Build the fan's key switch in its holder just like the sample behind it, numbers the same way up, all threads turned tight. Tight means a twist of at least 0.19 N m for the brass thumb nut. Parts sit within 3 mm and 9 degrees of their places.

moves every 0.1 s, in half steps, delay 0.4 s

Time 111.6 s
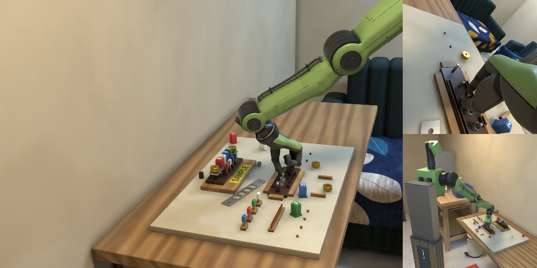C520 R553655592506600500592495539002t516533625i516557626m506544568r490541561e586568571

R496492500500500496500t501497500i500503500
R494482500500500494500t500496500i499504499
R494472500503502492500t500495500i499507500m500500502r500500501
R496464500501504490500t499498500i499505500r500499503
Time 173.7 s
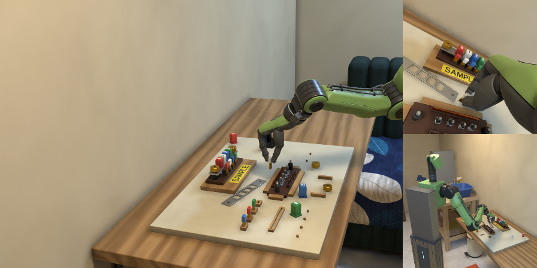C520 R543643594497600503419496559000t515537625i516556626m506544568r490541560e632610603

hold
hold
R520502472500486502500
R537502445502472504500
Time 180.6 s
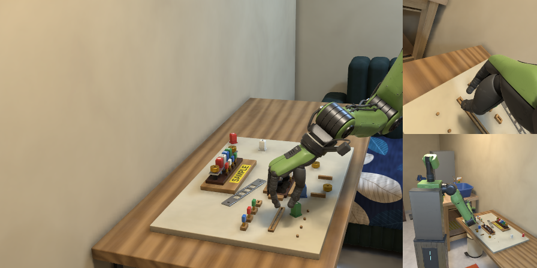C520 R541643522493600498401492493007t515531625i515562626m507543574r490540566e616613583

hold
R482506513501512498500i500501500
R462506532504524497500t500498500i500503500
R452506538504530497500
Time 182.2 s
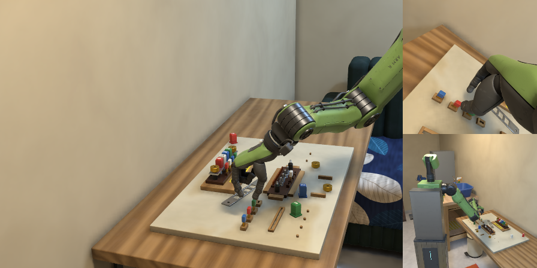C520 R522644539496600503407496537010t515529625i515565626m507543574r490540566e600607581

R502550496496502494500
R502550496
R500540496497500496500
R502524496
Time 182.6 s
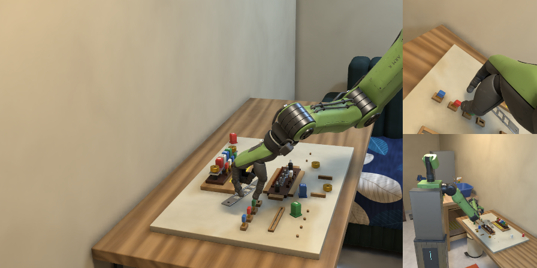C520 R522645539497600502407496537010t515529625i515565626m507543574r490540566e600607581

hold
hold
hold
Rt500506500i500495500
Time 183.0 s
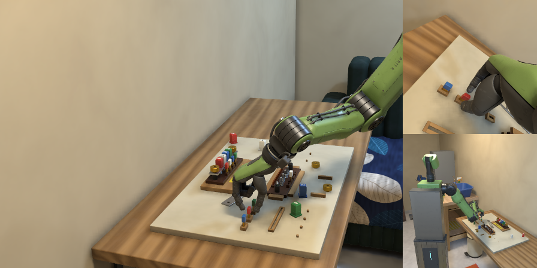C520 R522654539500600500408500538010t515529625i515565626m507543574r490540566e602609579

Rt500507500i500494500
Ri500494500
Rt500506500i501494500
Rt500505500i501494500
Rt500506500i501494500
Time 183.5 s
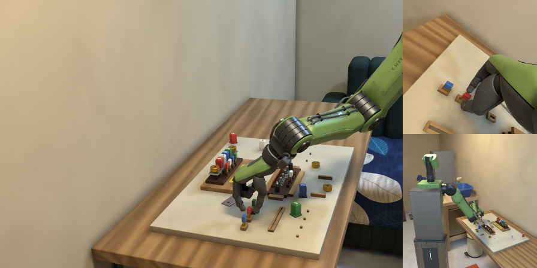C520 R522654539500600500408500538006t515532625i515562626m507543574r490540566e602609579

Rt500504498i500495498m500500499
Rt501505497i501494497m500500497r500500498
Rr500500497
Rt501505498i501495498m500500497
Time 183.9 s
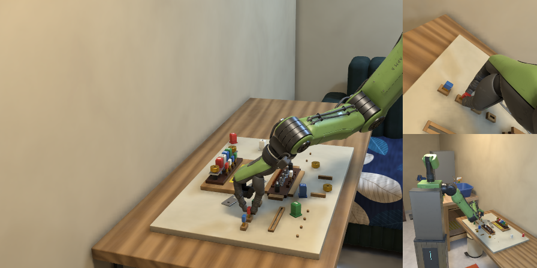C520 R522654539500600500407500538000t515537625i516557627m507543574r490540566e602609579

Rm500500497r500500497
R500496496
R500484496501500503500
R502470496503498504500
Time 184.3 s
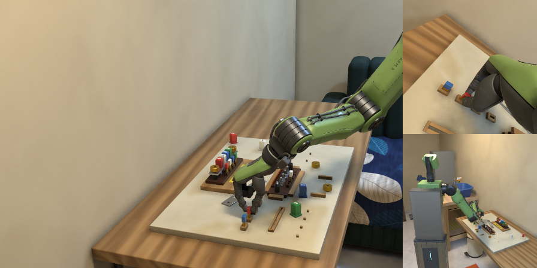C520 R522654539500600500408500538000t515537624i516556626m507543572r490540564e602609579

R502460496504498504500
R502454496504500506500
R503454495504500506500
R503472495
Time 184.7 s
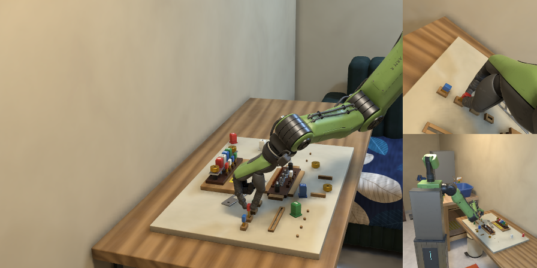C520 R522651539499600501407499538000t515537624i516556626m507543569r490540561e602609579

hold
hold
hold
hold
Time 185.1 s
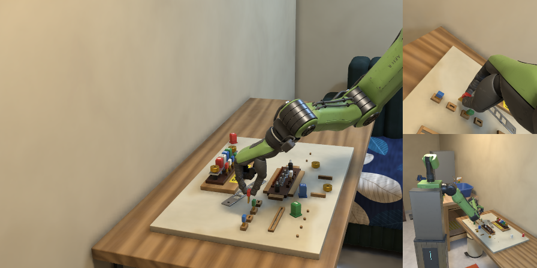C520 R522641539495600503407494537000t515537624i516556626m507543569r490540561e600607582

hold
R500504496
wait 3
B500500496
B500500484
B500500467
R500504500 B500500451
B500500439
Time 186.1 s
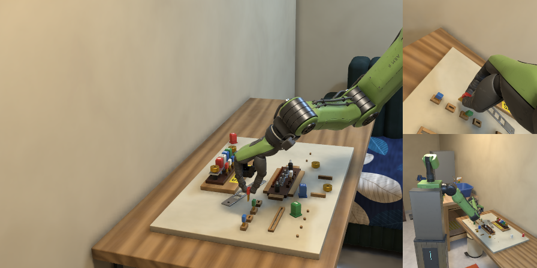C520 R522640539495600503407494537000t515537624i516556626m507543569r490540561e599606581

B500500433
B500500432
R501504496 B500500435
B500500444
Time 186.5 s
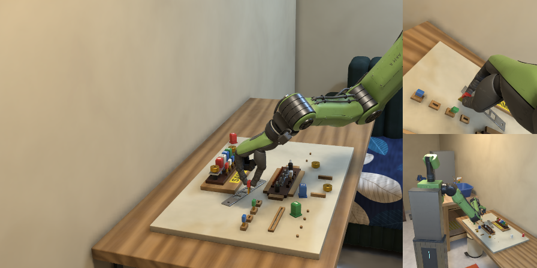C520 R524640552496600504411494545000t515537624i516556626m507543569r490540561e604606588

B500500457
B500500473
hold
R497504494
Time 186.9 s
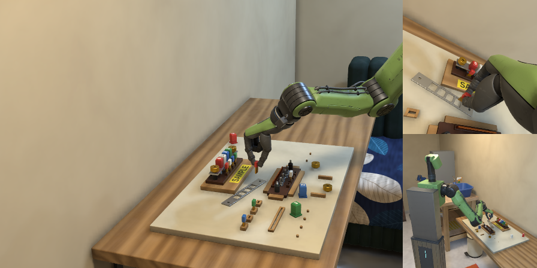C520 R533640582496600505422494562000t515537624i516556626m507543569r490540561e618606601

hold
hold
hold
R503504494500498500500
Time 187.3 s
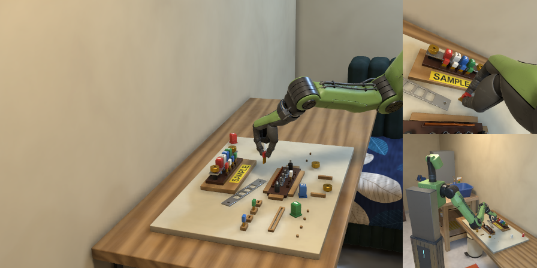C520 R539641595497600505428494569000t515537624i516556626m507543569r490540561e626606606

R518504476502486500500
R536506455502474498500
R547506446502468498500
R549508442500466498500
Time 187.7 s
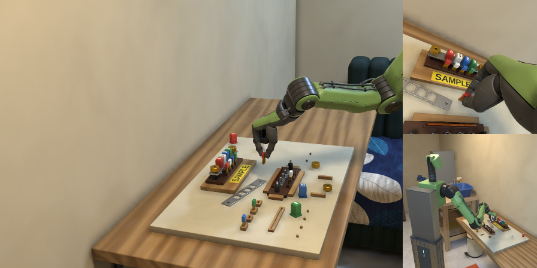C520 R538641595497600505427494568000t515537624i516556626m507543569r490540561e625606606

R545520446498470498500
R538532453496476496500
R525538468496486496500
R510536483496494496500
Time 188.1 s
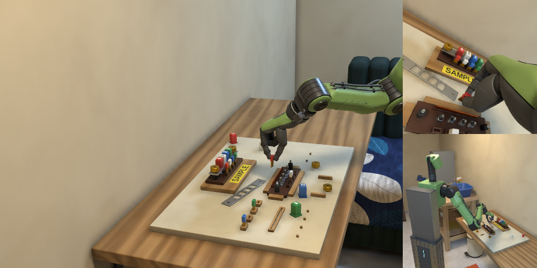C520 R545641588497600506417494556000t515537624i516556626m507543569r490540561e632608607

R503526492
hold
hold
hold
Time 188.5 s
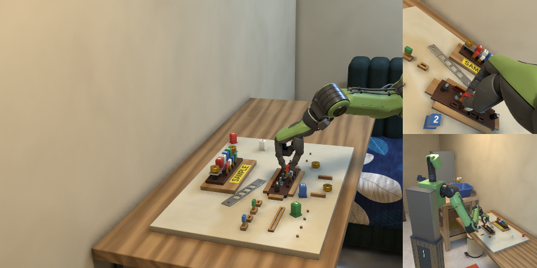C520 R553645579498600504409497541000t515537624i516556626m507543569r490540561e640610605

hold
hold
R500504498
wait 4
R500506498
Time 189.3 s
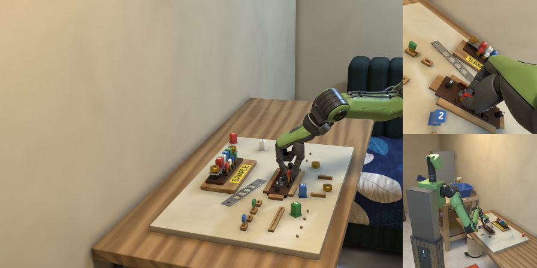C520 R553648579499600503408498540000t515537624i516556626m507543569r490540561e641611604

hold
R500508496
R500508496
R500510496
R500510498
R500512498
R500512496500500500500
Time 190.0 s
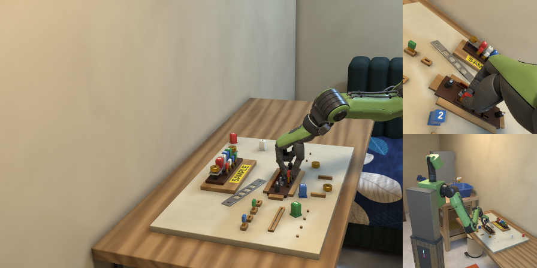C520 R553649579499600503408498540000t515537624i516556626m507543569r490540561e641611604

R500512496
hold
hold
hold
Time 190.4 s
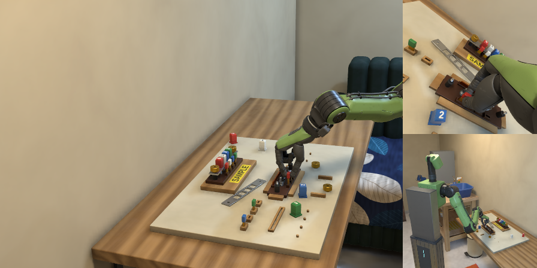C520 R553650579500600503408498540000t515537624i516556626m507543569r490540561e641611604

Rt501502499i500498499
Rt501500500i500499500
Rt500498500i500501500
Rt500497500i500503500
Rt500496500i500504500
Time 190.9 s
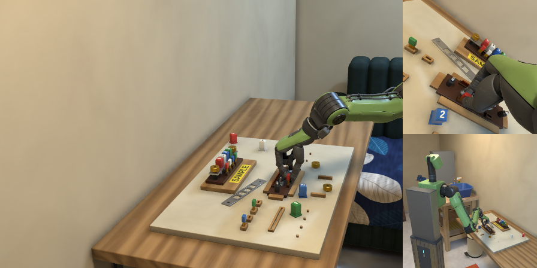C520 R553651579500600502408499540000t515537624i516556626m507543569r490540561e641611604

Rt500497500
Ri500503500m500500502r500500502
Ri499502500r500500503
R500498496m500500502r500500504
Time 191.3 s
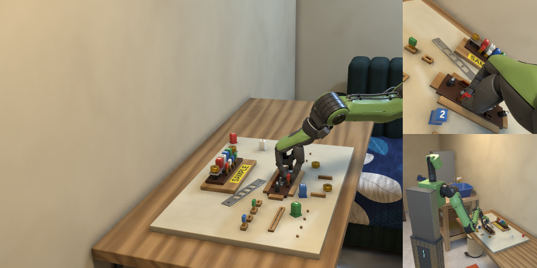C520 R553651579500600502408499540001t515535624i516557626m507543569r490540561e641611604

R500490496m500500502
R500478496502500502500m500500502
R502464496504500504500m500500502r500500501
R502466496504498504500m499500502
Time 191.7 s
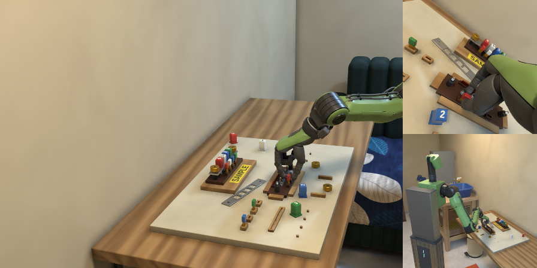C520 R553651579500600502408499540005t515532624i516561626m507543571r490540563e641611604

R502484496
R500500496
hold
hold
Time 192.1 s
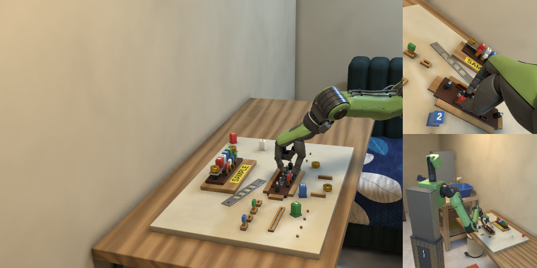C520 R553646579498600504408497540006t515532624i515562626m507543573r490540566e640610605

B500500504
B500500517
B500500536
R499504494 B500500552
B500500561
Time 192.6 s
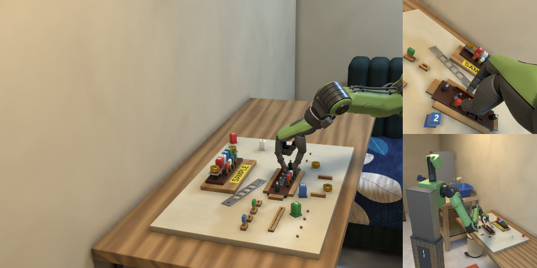C520 R553643579497600505408495539006t515532624i515562626m506543574r490540566e640610606

B500500562
R501504496 B500500556
B500500544
B500500527
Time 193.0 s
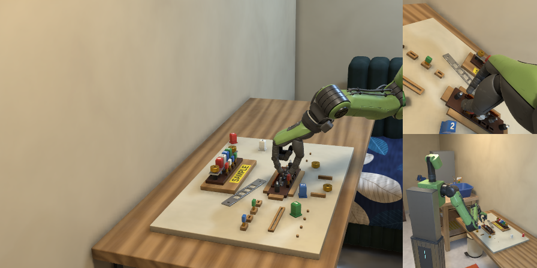C520 R548643567496600504405495530006t515532624i515562626m506543574r490540566e633610602

R503504499
hold
hold
R503504499
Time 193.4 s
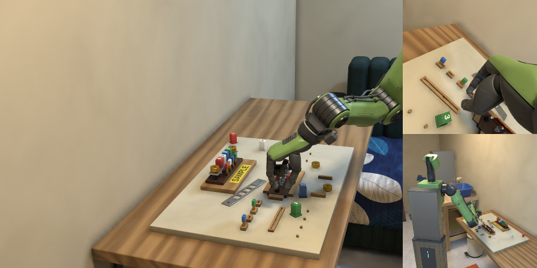C520 R543643545496600504401495514006t515532624i515562626m506543574r490540566e620610593

hold
hold
R467506509500514500500t500497500i500502500
R433508519498528499500i500503500
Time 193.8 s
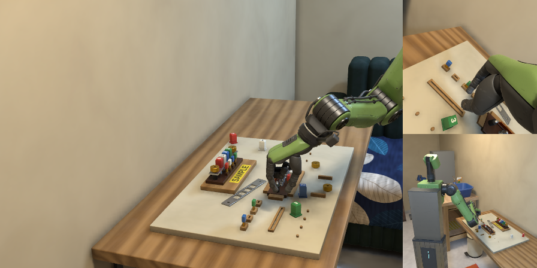C520 R543643543496600504401495513006t515532624i515562626m506543574r490540566e619610593

R419508522496534500500
R428506522496530500500
R458502516497518501500
R487500506
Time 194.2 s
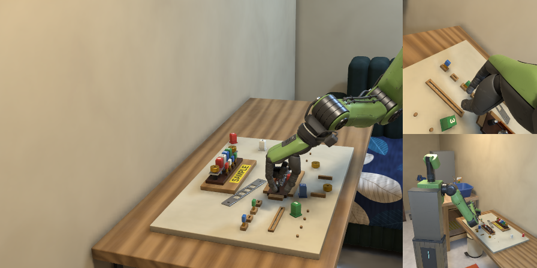C520 R540643544496600504401495516006t515531624i515562626m506543574r490540566e617609592

hold
R501502498500500500500
R499508497
R499530497500502496500
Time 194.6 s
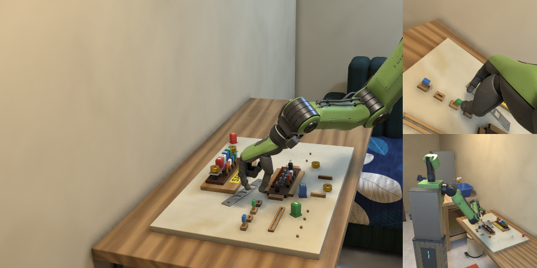C520 R526644548497600502407496536010t515529624i515564626m506543574r490540566e608609586

R501552496498502493500
R501552496498500495500
R501540498496500499500
R501524498498500499500
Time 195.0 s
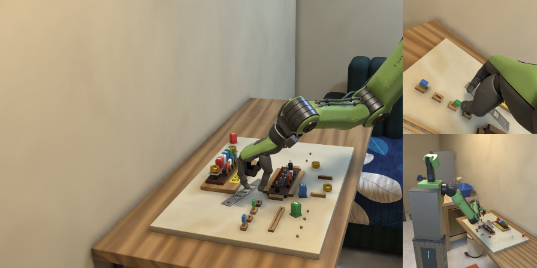C520 R526644549496600502407496537010t515529624i515564626m506543574r490540566e608609587

hold
hold
Rt500504500i500495500
Rt500505500i500494500
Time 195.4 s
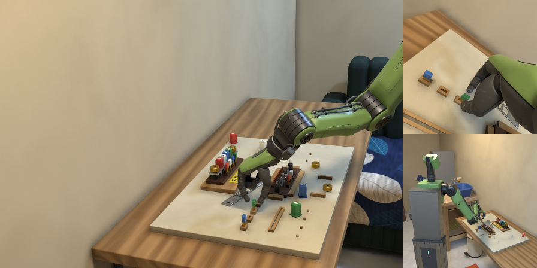C520 R526653549500600500407500537010t515529624i515564626m506543574r490540566e609611584

Ri500494500
Rt500504500i501494500
Rt500504500i501494500
Ri501494500
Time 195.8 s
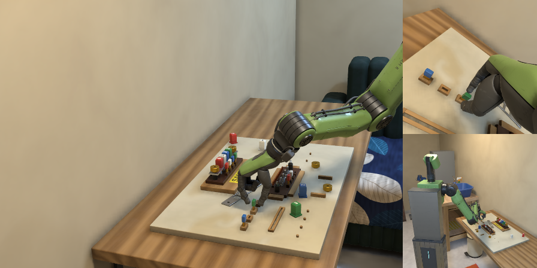C520 R526654549501600500407501537007t515531624i515562626m506543574r490540566e609611584

Rt499500500i500496499
Rt500504499i501494498m500500498r500500499
Rm501500497r500500497
Ri500498498m501500497
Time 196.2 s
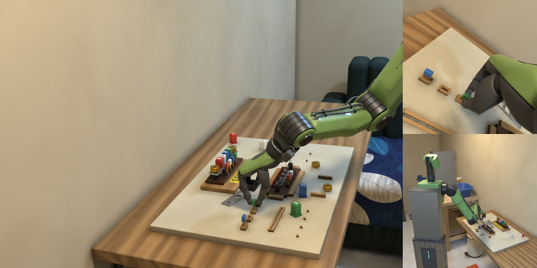C520 R526654549500600500407500537000t515535624i516556626m506543574r490540566e609611584

R501502496i500499499m500500497r500500497
R501492496i500499499m500500497r500501498
R501480496501500503500
R502466494503500503500
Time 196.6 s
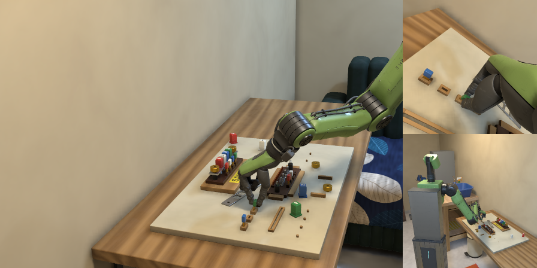C520 R526654549500600500407500537000t515533625i517552626m506543572r490540564e609611584

R502462494503498503500
R500474496503498503500
hold
hold
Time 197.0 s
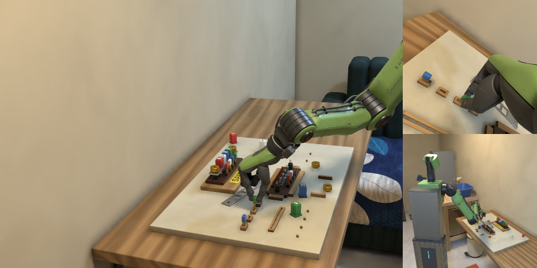C520 R526650549499600501407499537000t515533625i516552626m506543569r490541562e609610585

R501504496
hold
B500500493
B500500482
B500500468
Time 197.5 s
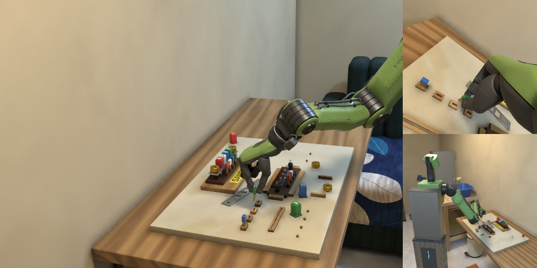C520 R526645549498600502407497536000t515533625i516552626m506543569r490541562e608609586

Rt502506498i500500499r500500499 B500500456
R501504498 B500500446
R502504499 B500500438
B500500431
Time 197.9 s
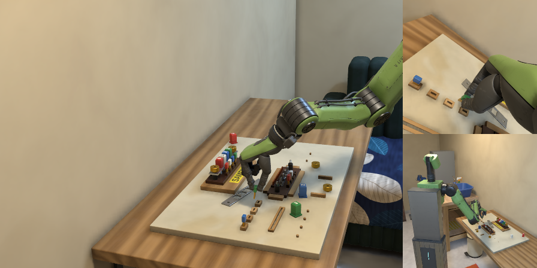C520 R527645554498600502408497540000t515533625i516552626m506543569r490541562e609609588

R500504498 B500500426
R500504498500502502500 B500500423
B500500423
R500502496500500500500 B500500425
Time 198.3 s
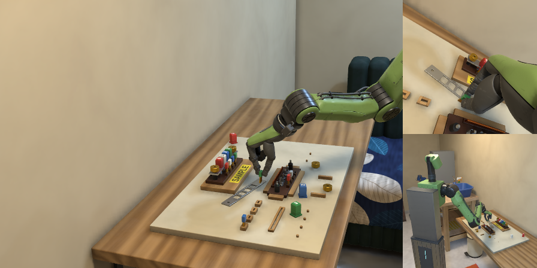C520 R534646579498600503416497554000t516533625i516552626m506543569r490541561e620609597

B500500430
R498504496 B500500436
B500500444
B500500454
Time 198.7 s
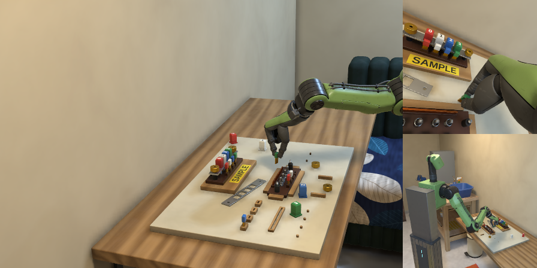C520 R550646610498600503431497573000t516533625i516552626m506543569r490541561e638609609

R497502497 B500500466
B500500479
hold
R496504495
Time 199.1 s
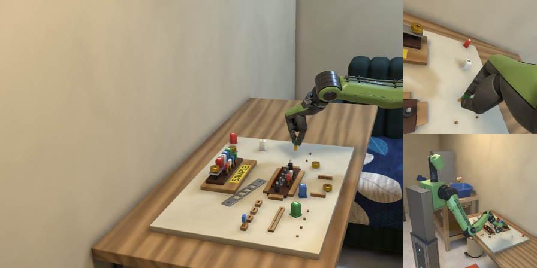C520 R568646632499600503446497584000t516533625i516552626m506543569r490541561e655609615

hold
hold
hold
R488500468499488498500
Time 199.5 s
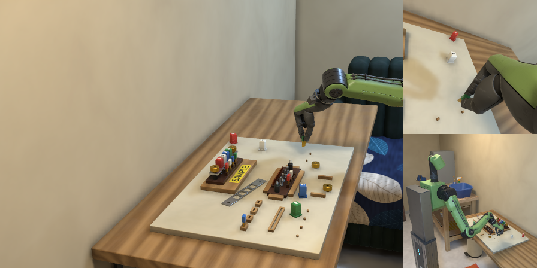C520 R574645638499600503450497587000t516533625i516552626m506543569r490541561e661609616

R477498438496474495500
R469496422496468495500
R469496420496468495500
R469494420497466497500
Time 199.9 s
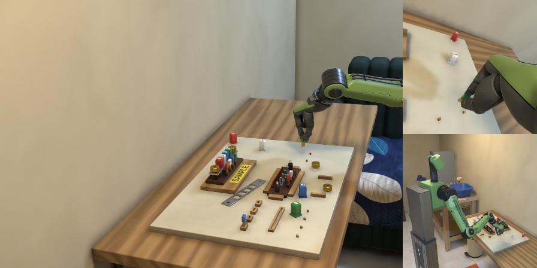C520 R573645637499600503449497586000t516533625i516552626m506543569r490541561e661609616

R471496419495466497500
R470494417496466499500
R470496417496466499500
R472508425497470497500
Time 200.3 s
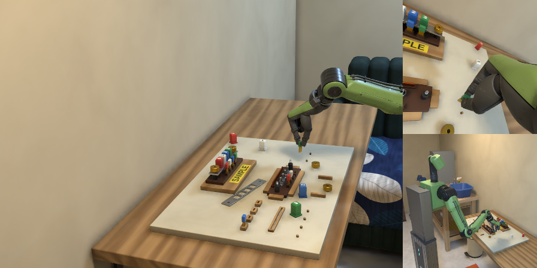C520 R567644621503600500430502572000t516533625i516552626m506543569r490541561e657614607

R478520436497474497500
R487530458497484497500
R494532481497494497500
R498524494
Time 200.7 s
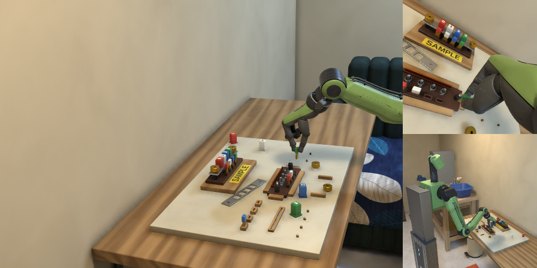C520 R562642604504600499415504552000t516533625i516552626m506543569r490541561e651618596

hold
R499504498
hold
Rt500506498i500499499
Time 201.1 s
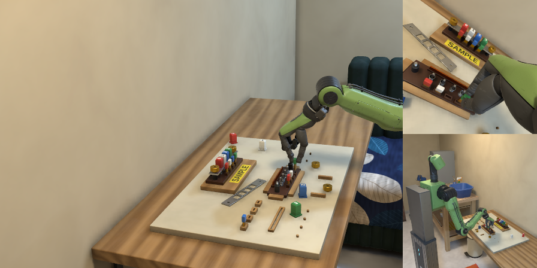C520 R559648597507600497410508543000t516533625i516552626m506543569r490541561e649620588

R500502500501498504500
R500502500504496507500
R500504500504496505500
hold
hold
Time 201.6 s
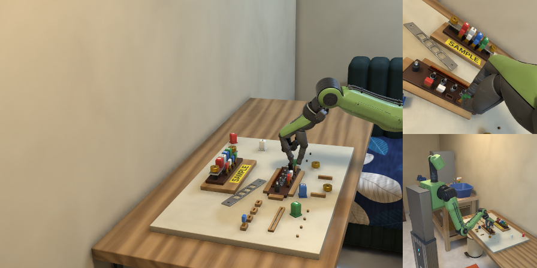C520 R559648597507600497410508543000t516533625i516552626m506543569r490541561e649620588

R501504497501500504500
R501504497502498506500
R501504497
R499506498501500502500
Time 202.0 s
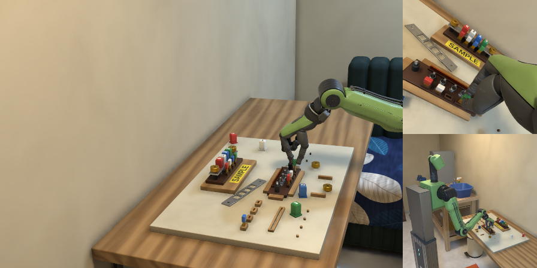C520 R559648597504600499409504541000t515533624i516552626m506543569r490541561e651620588

R499508498
R499508498
R499508498
R499510498
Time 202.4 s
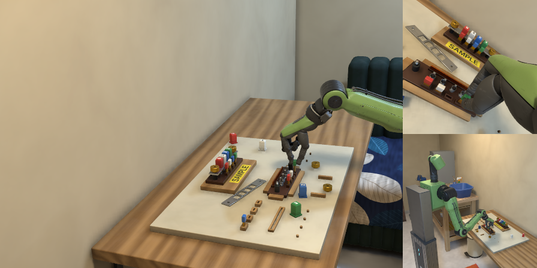C520 R559648597501600499408501540000t515533624i516552626m506543569r490541561e653621588

R499512498500500500500
R499510498
hold
R499504498
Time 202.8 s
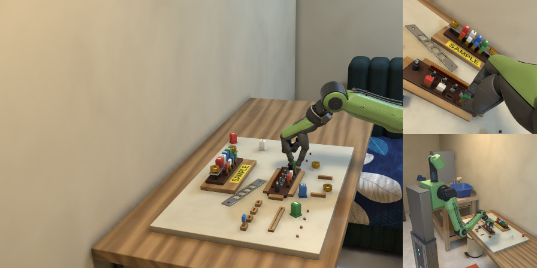C520 R559650597501600499408501540000t515533624i516552626m506543569r490541561e653621588

hold
hold
Rt501505499
Rt500502500i500500501
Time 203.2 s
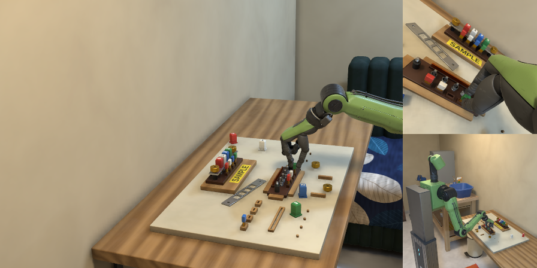C520 R559651597501600499408501540000t515533624i516552626m506543569r490541561e653621588

Rt500499500i500501500
Rt500498500i500502501
Rt500496500i499503501
Rt500495500i499504501
Ri499508500m500500503r500499502
Rt500501500i499507499m500500504r500499504
